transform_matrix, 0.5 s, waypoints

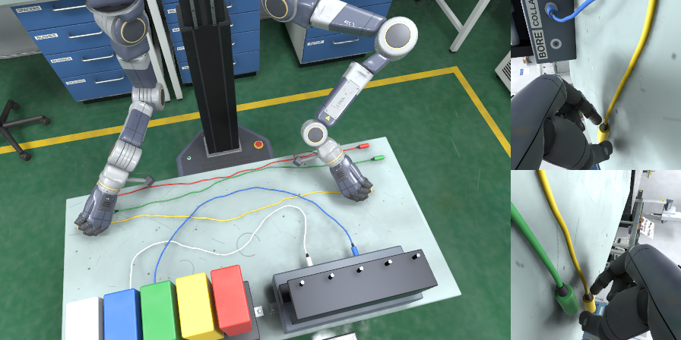R 454 -434 14, -4 -77 -64, 100 -5 0, 12, tips 15 28 124, 15 66 126, 6 44 74, -10 40 66, -21 39 60. L 523 350 15, 11 76 -65, -99 14 0, 11, tips 15 -28 125, 15 -66 126, 7 -43 74, -10 -40 66, -21 -39 60. Base. Camera 878 -53 943, -46 11 -88, 22 97 0
right matrix: 0.033 0.999 -0.043 0.454 0.642 -0.054 -0.765 -0.434 -0.766 -0.002 -0.642 0.014; gripper: 0.012; thumb: 0.015 0.028 0.124; index: 0.015 0.066 0.126; middle: 0.006 0.044 0.074; ring: -0.010 0.040 0.066; little: -0.021 0.039 0.060
left matrix: -0.094 -0.989 0.110 0.523 -0.639 0.145 0.756 0.350 -0.764 0.000 -0.645 0.015; gripper: 0.011; thumb: 0.015 -0.028 0.125; index: 0.015 -0.066 0.126; middle: 0.007 -0.043 0.074; ring: -0.010 -0.040 0.066; little: -0.021 -0.039 0.060
base: 0.000 0.000 0.000

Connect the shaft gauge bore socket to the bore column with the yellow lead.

right matrix: 0.032 0.999 -0.041 0.453 0.642 -0.052 -0.765 -0.434 -0.766 -0.002 -0.643 0.011; gripper: 0.005; thumb: 0.015 0.032 0.124; index: 0.015 0.061 0.126; middle: 0.006 0.043 0.074; ring: -0.010 0.041 0.065; little: -0.021 0.039 0.059
left matrix: -0.094 -0.989 0.111 0.524 -0.639 0.146 0.755 0.350 -0.763 0.000 -0.646 0.012; gripper: 0.002; thumb: 0.015 -0.034 0.125; index: 0.015 -0.060 0.126; middle: 0.006 -0.043 0.073
